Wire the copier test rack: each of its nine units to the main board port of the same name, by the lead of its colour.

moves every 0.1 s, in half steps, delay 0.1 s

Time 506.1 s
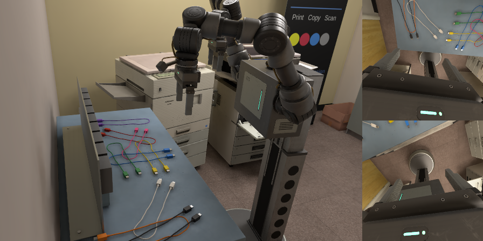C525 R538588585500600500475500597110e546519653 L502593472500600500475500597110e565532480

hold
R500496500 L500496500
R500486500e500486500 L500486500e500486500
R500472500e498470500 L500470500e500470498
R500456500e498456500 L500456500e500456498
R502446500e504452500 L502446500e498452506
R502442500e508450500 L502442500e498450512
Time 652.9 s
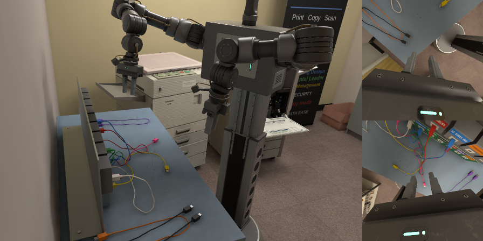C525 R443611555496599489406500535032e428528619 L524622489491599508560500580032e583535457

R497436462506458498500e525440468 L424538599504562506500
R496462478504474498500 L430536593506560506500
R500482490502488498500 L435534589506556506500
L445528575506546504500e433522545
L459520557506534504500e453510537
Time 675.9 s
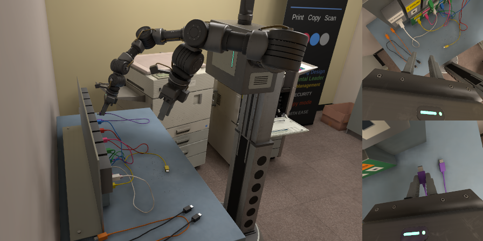C525 R394672630460591489474500597017e449570678 L485602471469594513538500592032e564536439

R577408455500494498500e502440522
R583418447500494500500e498446506
R583432433500494500500e490458480
R571474415500492498500e481484446
R552518401500492498500e477514418
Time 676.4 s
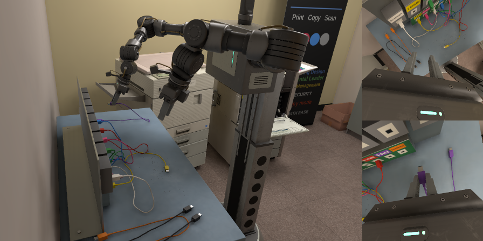C525 R413655615461591487469501595017e448559677 L486602471469594513538500592032e564536439

R528562400500494498500e478546404
R508586406500494500500e484560402
R495600414500494500500
R485594420500494500500
R469582430
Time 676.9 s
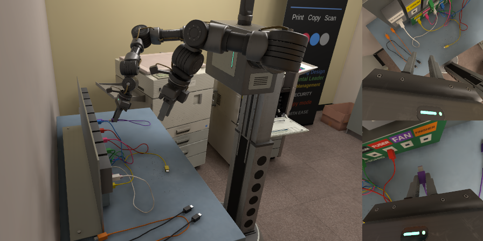C525 R415674593463592485464500593017e445573653 L485602471469594513538500592032e564536439

R451566443
R447546461e511536444
R456530475e509522460
R472512488e506510480
Re502504494
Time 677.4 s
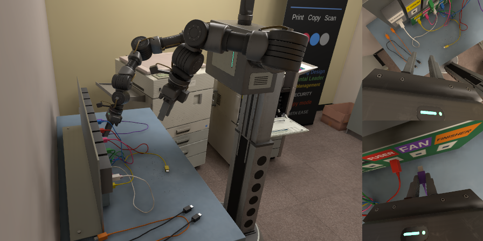C525 R405685583463592485463500593017e447582640 L485603471469594513538500592032e564536439

hold
hold
hold
hold
R482500496500498500500
R468498493500498502500
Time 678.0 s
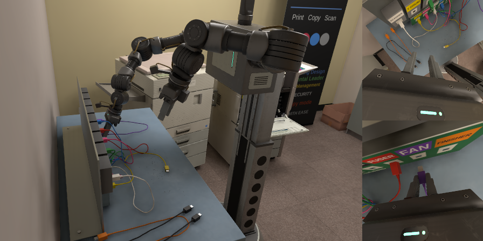C525 R405685583462591485463500593017e447583639 L485602471469594513538500592032e564536439

R466496491
R476498492
R480498492
R480500492500500502500
R472500490498500504500
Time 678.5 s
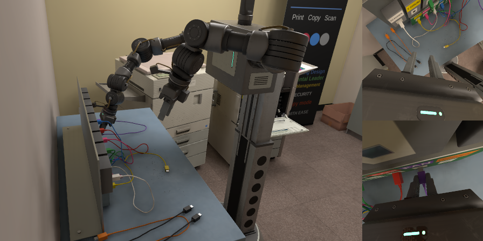C525 R398685581462591485462500593017e448584635 L486602471469594513538500592032e564536439

R470500490498500506500
R472500490
hold
R480500494
R482500494
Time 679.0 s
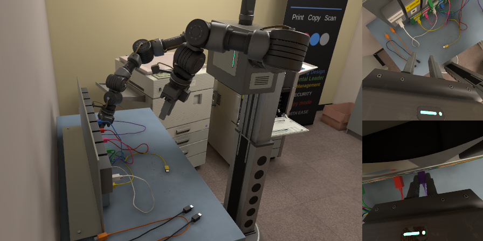C525 R396685580461591485462500593017e448585634 L486602472469594513538500592032e564536439

R490500498498500502500
R500500502500500500500e496490502
R502500502
R502500502500500500500
hold
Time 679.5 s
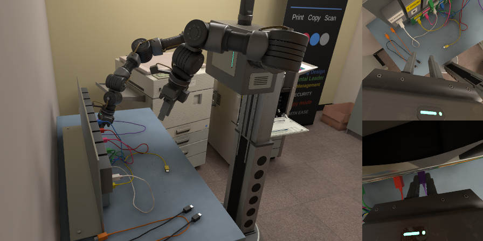C525 R396685580462591485462500593017e448583634 L485602471469594513538500592032e564536439

hold
hold
R502502502500500500515
hold
hold
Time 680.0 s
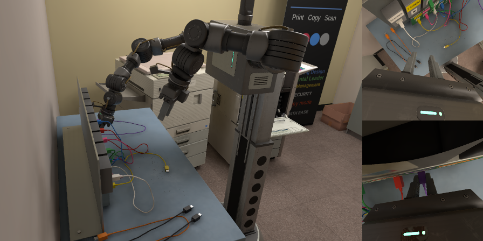C525 R396685581462591485462500593024e448583634 L485602471469594513538500592032e564536439

R500498500
R502494500
R512478504
R526458512
R536434529
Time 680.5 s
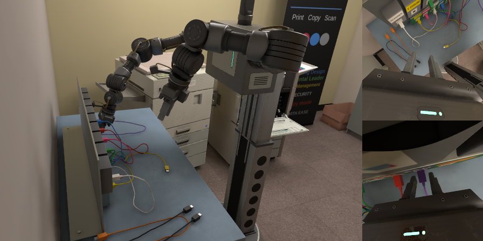C525 R398682581462591484462500593032e447580638 L485602471469594513538500592032e564536439

R543422549500502498500
R539418575e488428592
R534422593500504500500
R530424608500506500500
R526430612
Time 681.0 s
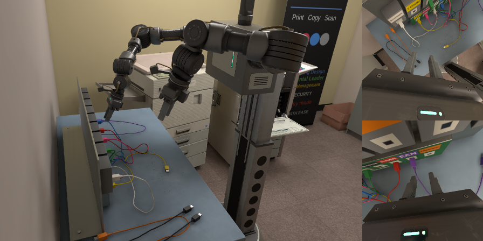C525 R408664597461591485464500593032e445564661 L486602471469594513538500592032e564536439

R514436620500506498500e524450620
R500452624500506498500e532458613
R472480620500508500500
R448512615502506500500
R426536599500506500500
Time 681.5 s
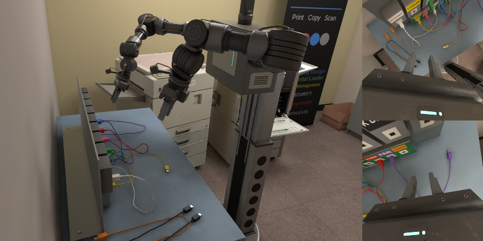C525 R407652626460591487469500595032e452558688 L486602471469594513538500592032e564536439

R415556585500506500500
R413572571500506500500e498542492
R419582561500504500500e487548468
R443594543
R470598522500502502500
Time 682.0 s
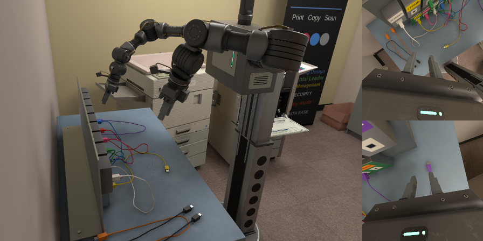C525 R387669646461591488473501596032e452569686 L485602471469594513538500592032e564536439

R490586508
R498564502
R500534498
hold
hold
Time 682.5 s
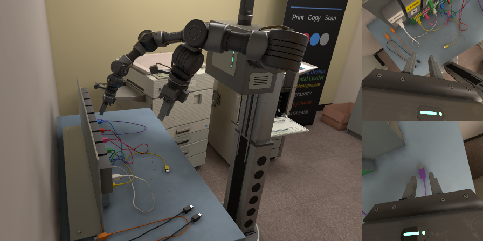C525 R384685648460591489474500597032e452579681 L485602471469594513538500592032e564536439

hold
hold
hold
R496516496
R492534492502502498500
R492546492
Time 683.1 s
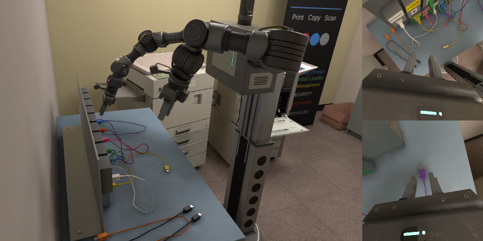C525 R384687648460591489474500596032e451582678 L486602471469594513538500592032e564536439

R492544494
R496538498
R498530500
R502518502
hold
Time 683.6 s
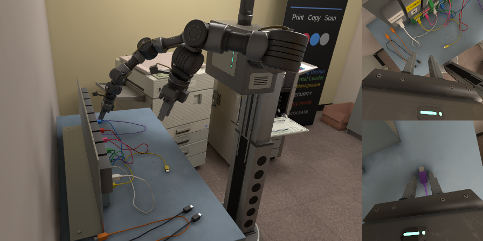C525 R383696647461591490475500597032e452590672 L485602471469594513538500592032e564536439

R500500500
hold
R500500500500500500468
hold
hold
hold
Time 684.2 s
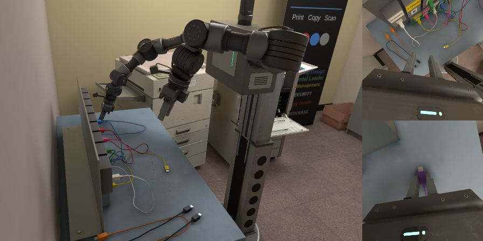C525 R383696646461591490475500597017e452590672 L485602471469594513538500592032e564536439

hold
R500500500
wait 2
R502474502e494474512
R506444500e492446530
R512412496e495426548
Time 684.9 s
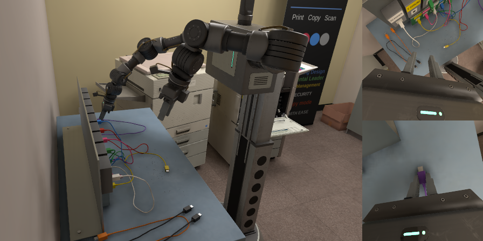C525 R383692647460591490475500597017e451585675 L485602471469594513538500592032e564536439

R522398488500498500500e499418552
R532388473500494500500e503416550
R541390459500492498500e503420536
R549392445500490498500e502426524
R549396433500488498500e500432514
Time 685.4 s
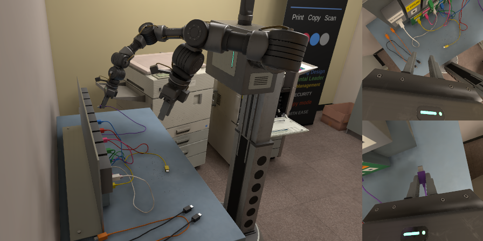C525 R391665639461591488470500595017e451565686 L485602471469594513538500592032e564536439

R525420426500488498500e490454484
R493448424500490498500e481474454
R469484442e477494444
R461506463500496500500e483504454
R472514484
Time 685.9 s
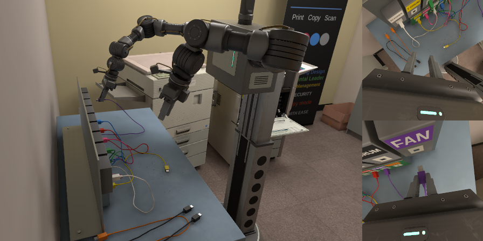C525 R390655624463592485463500593017e448560677 L486603471469594513538500592032e564536439

hold
hold
hold
hold
hold
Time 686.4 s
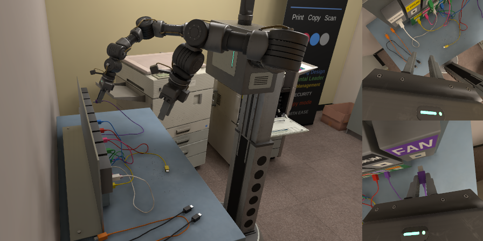C525 R389655624462591485463500593017e448560676 L486602471469594513538500592032e564536439

hold
hold
R484498496
R468496491
R464496489
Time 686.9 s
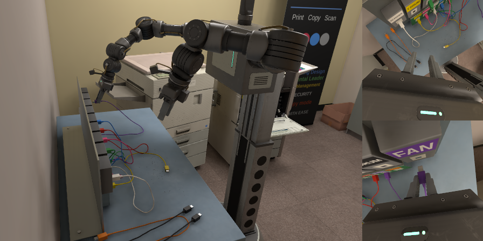C525 R387655623463591485463500593017e447560675 L486602471469594513538500592032e564536439

R474500488
R478500490
R478500490498500502500
R474500490498500506500
R472500490
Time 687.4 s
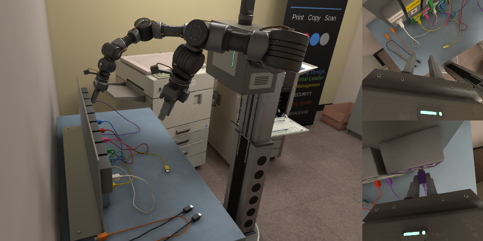C525 R381655621463591485463501593017e446562670 L486602471469594513538500592032e564536439

R472500490498502506500
hold
hold
hold
R490500496498502502500
R500500500500502500500
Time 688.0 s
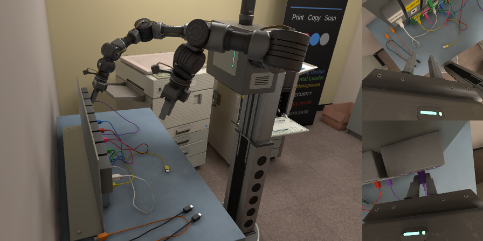C525 R380655621462591485463500593017e446562668 L486602472468594513538500592032e564536439

R502500500
R502500500500500500500
hold
hold
hold
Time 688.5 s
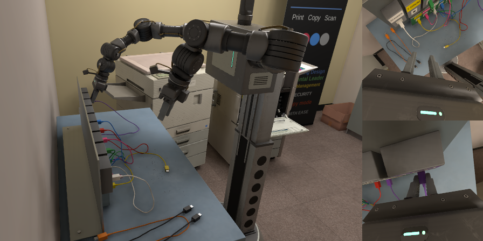C525 R380655621462591485463500593017e446562669 L486602471469594513538500592032e564536439

R500502500500500500515
hold
hold
R500500500
hold
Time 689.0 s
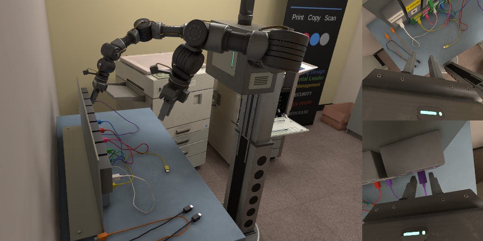C525 R380655621462591485463500593032e446562669 L485602471469594513538500592032e564536439

hold
R508488502
R520468508e504470524
R542448507500496500500
R566438501500490498500
R590444485502482496500
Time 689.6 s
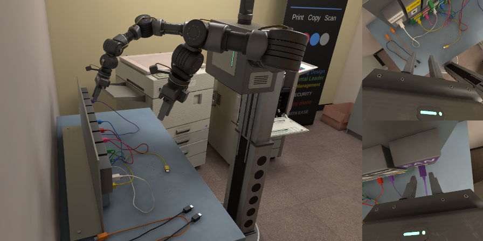C525 R388647621463591484461500592032e448555676 L485602471469594513538500592032e563536439

R609458464502472494500
R619474448504466494500e508468514
R623480442504464494500e504472502
R625482442504462494500e500476490
R627482442504462492500e496478478
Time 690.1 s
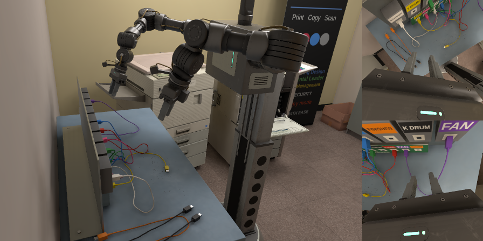C525 R413639612471593478440500580032e450549680 L485602471469594513538500592032e564536439

R627484442506462494500e491478464
R627484442506462494500e489478452
R627484440506462494500e487480442
R625484440506462494500e487476432
R621486444506462496500e489476420
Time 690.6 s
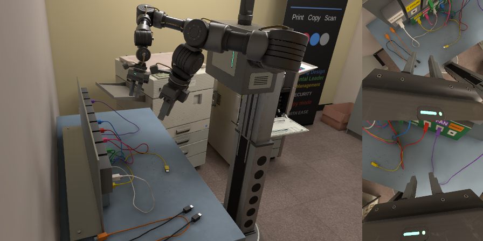C525 R447635596484595475416500554032e447542668 L485602471469594513538500592032e564536439

R613488448506464496500e493476414
R597488456504470496500
R573492467504478498500
R544494481502488498500
R520498492
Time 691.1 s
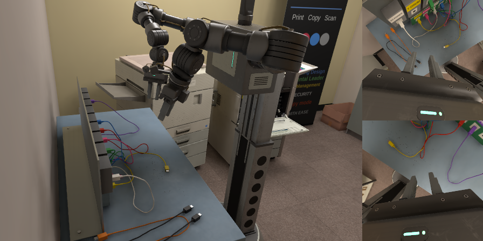C525 R469632586491597476406500534032e446538650 L486602471469594513538500592032e564536439

R504500500500498498500
hold
hold
B500500501
B500500508
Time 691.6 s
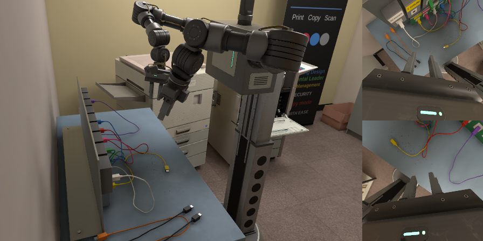C525 R469632586492597475406500533032e446538650 L485602471469594513538500592032e564536439

B500500521
R502500498 L502500498 B500500537
L504500496 B500500551
R504498494 B500500562
L506500496 B500500571
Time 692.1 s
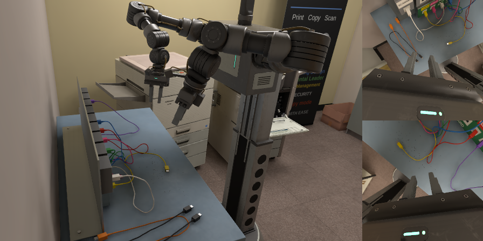C525 R471632571495597474402501520032e440538630 L503602459467594508525500597032e585536439

B500500576
B500500577
R500500502 B500500576
B500500570
B500500560
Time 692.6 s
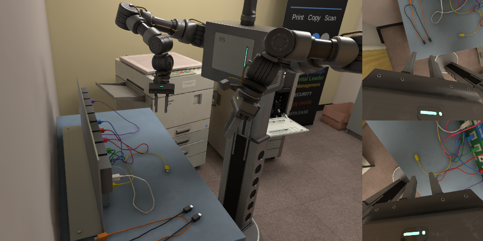C525 R481632545502597474400500495032e436538599 L539602445466594500501500600032e620536444

B500500550
B500500537
R496500504 L496500502 B500500521
L494498502
L492498502
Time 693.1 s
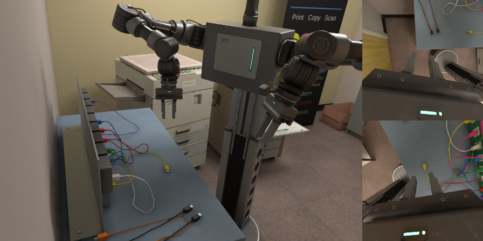C525 R489632532505597475402500482032e437538576 L560602441466594496487500599032e644536452

hold
L498500502
hold
hold
hold
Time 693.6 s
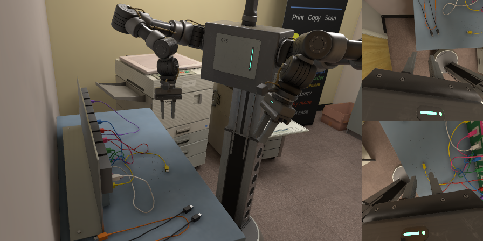C525 R488632533505597475402500482032e437538576 L559602441466594496487500599032e643536452

hold
R498500502
hold
R500502500
R502518500498500500500
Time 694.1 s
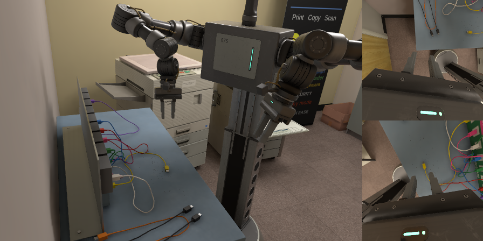C525 R488632533505597475402500482032e437538577 L559602441467594496487500599032e643536452

R502540500496500500500
R500568500492500498500
R500590500490500498500
R500606502490500498500
R502612502488500498500e484616522
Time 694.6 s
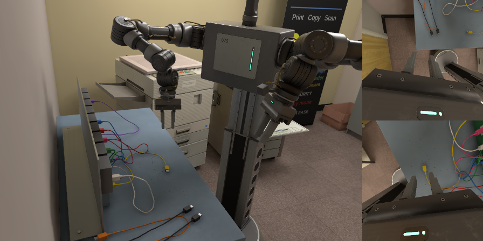C525 R489650533506595469402500482032e434556577 L559602441466594496487500599032e643536452

R502616502486500498500e489620536
R502614502488500498500e493620546
R502608502490500498500e499608546
R500594502492500498500
R498574502494500500500
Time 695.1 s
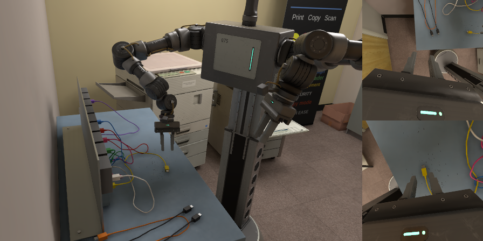C525 R489677533508592461402500482032e433584586 L559602441466594496487500599032e643536452

R500552500
R502528498
R502510498
hold
hold
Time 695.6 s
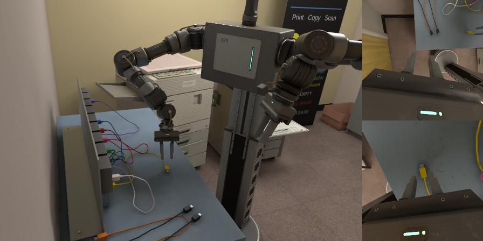C525 R489684533507591460402500482032e434590589 L559602441466594496487500599032e643536452

hold
R500516494
R502534486498500498500
R504546486
R502544488e514528496
R500540494e512522494
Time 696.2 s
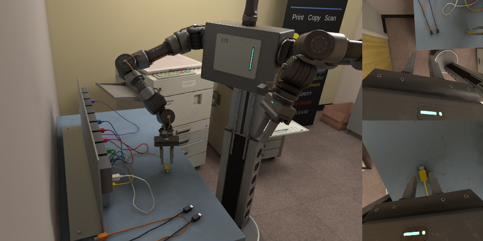C525 R489691531508591459402501482032e435594589 L559602441466594496487500599032e643536452

R500532498
R500518500
R500506500
hold
R500500502500500500468
hold
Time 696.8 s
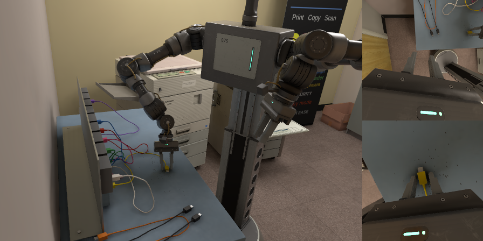C525 R489696530508591459402501482032e437598588 L559602441466594496487500599032e643536452

R500500500
hold
hold
hold
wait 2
R500474502
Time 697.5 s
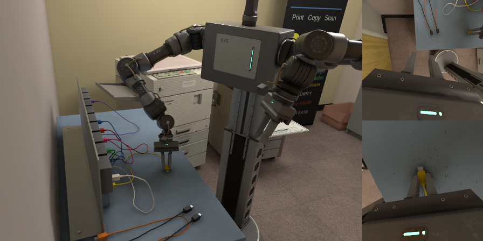C525 R489696530508591459402501482017e437598588 L559602441466594496487500599032e643536452

R498446504
R494416502e478442496
R490402496e480426486
R480392476500502502500e482410474
R469392458e488408472
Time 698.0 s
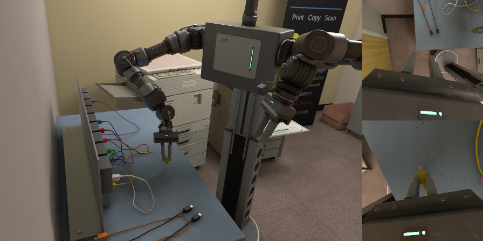C525 R488679530508591459402500482017e432584587 L559602441466594496487500599032e643536452

R463396439502504500500e493408468
R457400429502506500500e499410468
R451406419500516500500e509416464
R447414413500530502500e515428456
R447434411500548502500e527448442
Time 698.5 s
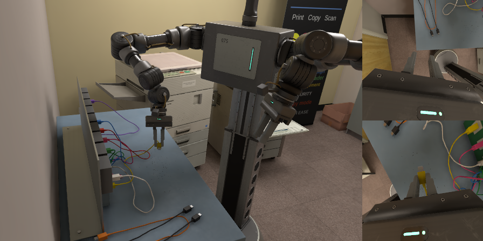C525 R477655513504591459401500490017e433563578 L559602441467594496487500599032e643536452

R449456415502562502500e541462429
R455480425502570500500e547482425
R461494433500572500500e551496425
R465506445500572502500e555508431
R463508449500570502500e559512431 Le500498500
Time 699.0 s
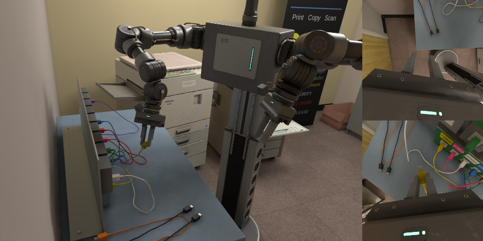C525 R466647494482591463410500543017e444558561 L559602441467594496487500599032e643536452

R461514451498568502500e559522437
R457520449498566500500e553556449
R447520449498562500500e555566455
R441532459502556500500e561558455
R443530469500542502500
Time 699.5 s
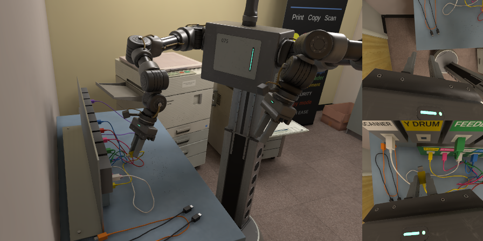C525 R455651481466591479447500585017e459569548 L559602441466594496487500599032e643536452

R454526479500528502500
R472514490498514502500
hold
hold
hold
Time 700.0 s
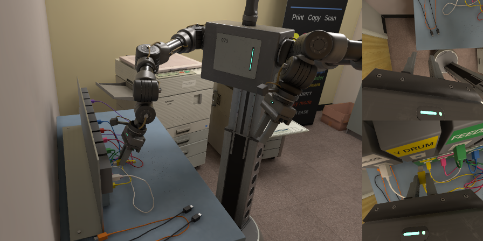C525 R447655478462591485463500593017e464572544 L559602441466594496487500599032e643536452

hold
hold
hold
R500500500
R490498496
